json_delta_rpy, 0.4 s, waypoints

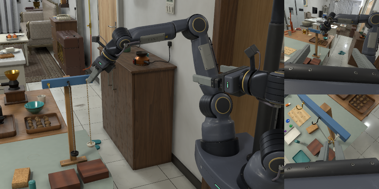R 552 -377 414, 53 -32 -79, -56 -83 -4, 14. L 267 107 550, 35 -93 -7, -93 -36 6, 110. Camera 739 951 832, -28 -90 -35, -96 29 0

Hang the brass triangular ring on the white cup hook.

{"right": {"position": {"x": -1.3, "y": 2.5, "z": -8.0}, "rotation": {"roll": -1.7, "pitch": -0.2, "yaw": 0.0}, "grip": 0.10}, "left": {"position": {"x": 0.4, "y": 0.5, "z": -0.1}}}
